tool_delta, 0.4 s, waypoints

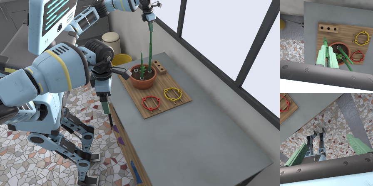R -129 551 502, 0 100 0, 6 0 -100, 110. L 67 634 1195, 17 98 6, 31 0 -95, 7. Base. Camera 986, -1 72 69, 100 1 0

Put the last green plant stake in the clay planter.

R500500500 L369577482500499500493 B500500500
